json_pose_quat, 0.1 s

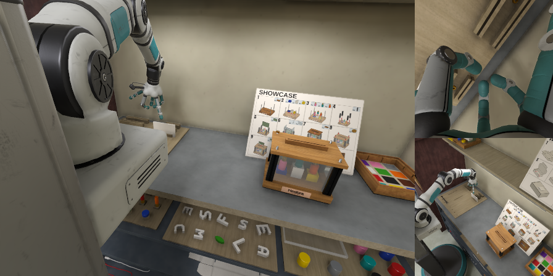R 772 286 126, 14 25 -96, 96 -29 6, 22, tips 0 -19 133, 113 -36 129, 11 15 133, -11 15 133, -113 -37 129. Base. Camera -142 -256 486, 87 20 -46, 25 -97 6
{"arm": {"position": [0.772, 0.286, 0.126], "rotation": [0.060, -0.791, -0.594, -0.133], "gripper": 0.022, "thumb": [0.000, -0.019, 0.133], "index": [0.113, -0.036, 0.129], "middle": [0.011, 0.015, 0.133], "ring": [-0.011, 0.015, 0.133], "little": [-0.113, -0.037, 0.129]}, "base": [0.000, 0.000, 0.000]}

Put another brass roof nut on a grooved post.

{"arm": {"position": [0.779, 0.305, 0.110], "rotation": [0.055, -0.767, -0.623, -0.143], "thumb": [0.000, -0.018, 0.133]}}
